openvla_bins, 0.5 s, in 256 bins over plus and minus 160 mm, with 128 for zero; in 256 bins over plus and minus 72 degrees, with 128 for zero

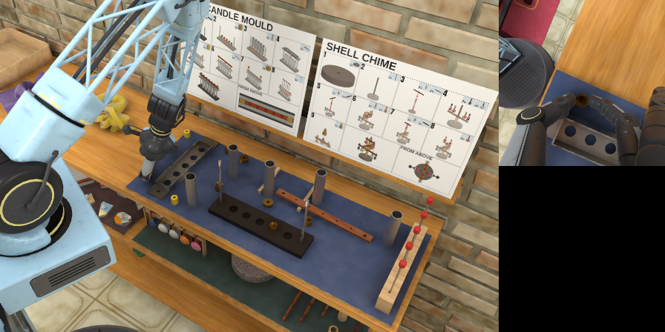R -304 14 1472, -32 64 70, 19 -68 71, 19, tips 0 -22 176, 30 122 160, 0 20 178, -30 122 160. Camera 1078, 1 -72 -70

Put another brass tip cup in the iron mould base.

136 113 113 128 127 127 5 128 131 127 128 120 134 128 124 126 128 120 134
